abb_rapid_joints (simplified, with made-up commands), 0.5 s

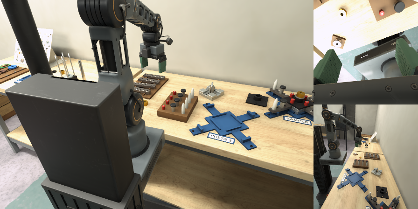R joints 0 -10 124 0 66 21, 366 2 1102, 0 0 -100, -35 -94 0, 94. Torso joints 515. Base. Camera -452 -318 1465, 79 30 -54, 33 -94 -5
MoveAbsJ [-0.3,-9.7,123.6,0.2,66.2,20.6], v10, fine, tool0;
g_MoveTo 94.0;
Set_torso [514.8];
Set_base [0.0,0.0,0.0];

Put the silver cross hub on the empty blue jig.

MoveAbsJ [-0.4,-9.6,123.5,0.2,66.2,20.7], v100, fine, tool0;
Set_base [22.1,-1.3,-7.0];
